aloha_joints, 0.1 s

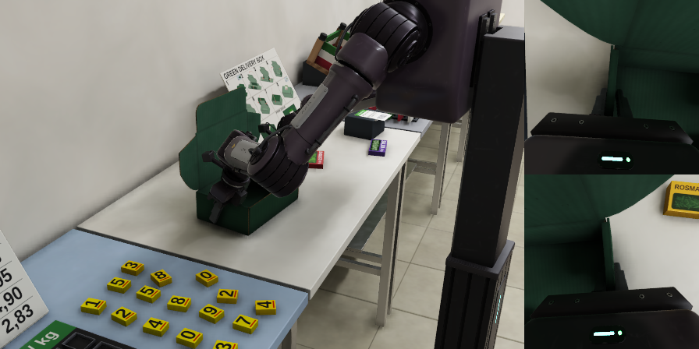R joints 26 27 -55 84 -32 -58 86, 525 -105 25, 42 0 -91, -1 -100 0, 9. L joints 27 33 -56 85 -34 -54 88, 527 137 27, 42 0 -91, 0 -100 0, 17. Torso joints 915. Base. Camera -337 1269 783, 49 -77 -41, -84 -54 0
[0.472, 0.570, -0.970, 1.492, -0.593, -0.936, 1.542, 0.15, 0.460, 0.474, -0.963, 1.461, -0.555, -1.008, 1.500, 0.08, 0.915, 0.000, 0.000, 0.000]

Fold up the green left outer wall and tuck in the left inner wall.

[0.469, 0.575, -0.971, 1.499, -0.591, -0.937, 1.543, 0.15, 0.457, 0.479, -0.966, 1.470, -0.550, -1.010, 1.502, 0.00, 0.915, 0.021, -0.030, 0.080]
